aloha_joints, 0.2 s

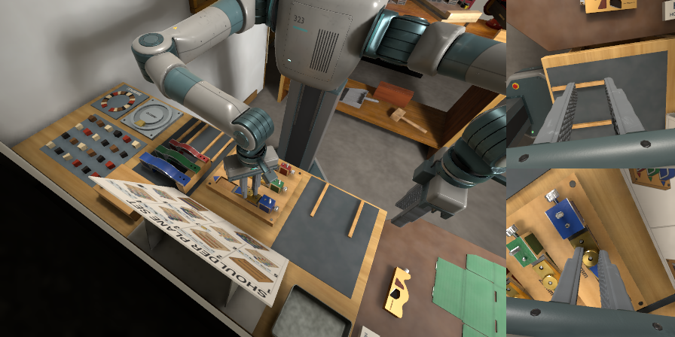R joints 87 11 -92 93 -93 88 -147, 576 45 58, 0 0 -100, 77 -64 0, 21. L joints 112 70 -104 118 -81 92 -44, 492 407 169, 0 0 -100, 100 -2 0, 40. Torso joints 720. Base. Camera 870 211 649, -51 -28 -81, -51 86 3
[1.948, 1.224, -1.809, 2.063, -1.406, 1.611, -0.761, 0.31, 1.526, 0.184, -1.600, 1.628, -1.622, 1.538, -2.572, 0.17, 0.720, 0.000, 0.000, 0.000]

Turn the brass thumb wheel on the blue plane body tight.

[1.948, 1.224, -1.809, 2.063, -1.406, 1.611, -0.761, 0.31, 1.521, 0.188, -1.593, 1.632, -1.625, 1.536, -2.363, 0.00, 0.720, 0.000, 0.000, 0.000]
